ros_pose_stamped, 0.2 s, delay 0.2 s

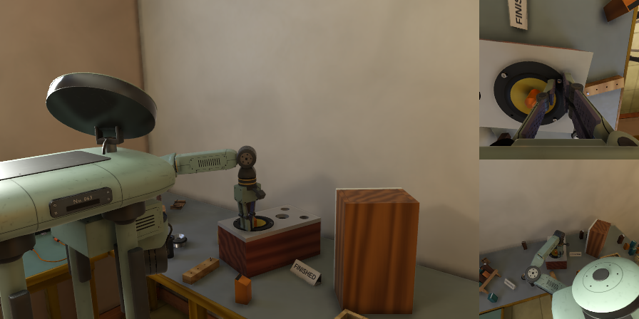R 669 22 173, 0 0 -100, -99 17 0, 13. Base. Camera -332 -899 701, 71 67 -21, 69 -73 -3
pose: {position: {x: 0.6695, y: 0.0223, z: 0.1729}, orientation: {x: -0.646, y: 0.763, z: 0.000, w: 0.003}}
gripper: {position: 0.0133}
base: {forward: 0.0000, left: 0.0000, turn_left: 0.000}

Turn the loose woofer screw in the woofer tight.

pose: {position: {x: 0.6637, y: 0.0209, z: 0.1723}, orientation: {x: -0.918, y: 0.397, z: 0.001, w: 0.001}}
base: {forward: -0.0001, left: 0.0000, turn_left: 0.000}
